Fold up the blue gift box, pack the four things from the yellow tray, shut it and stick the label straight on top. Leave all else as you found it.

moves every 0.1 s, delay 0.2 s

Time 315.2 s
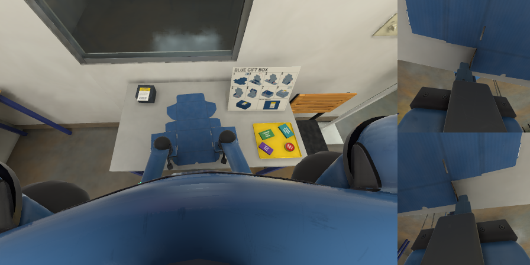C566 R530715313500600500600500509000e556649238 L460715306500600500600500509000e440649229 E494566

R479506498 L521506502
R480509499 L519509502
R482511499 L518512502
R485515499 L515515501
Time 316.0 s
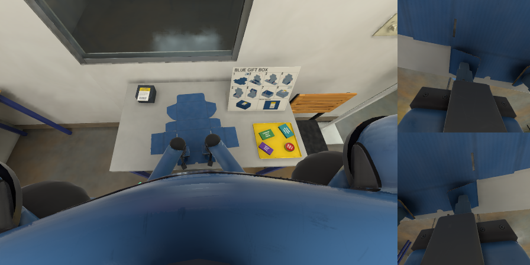C566 R515725311500600500600500509000e556650244 L474725307500600500600500509000e441650237 E494566

R501503500 L500503500
R501503500
hold
hold
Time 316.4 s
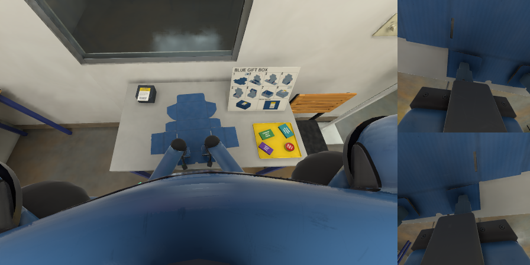C566 R515726312499600500600501509000e556650245 L475727308500600500600500509000e441650238 E494566

R502489500 L498489499
R506474500 L495474499
R513464502 L487464500
R521463503 L478462498
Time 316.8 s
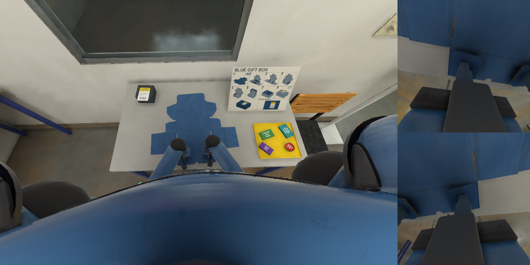C566 R516721311499600500600501509000e556649243 L474721307500600500600500509000e440650235 E494566

R530469508 L468469501
R538479513 L460479506
R542492519 L456492511
R543502524 L453501515
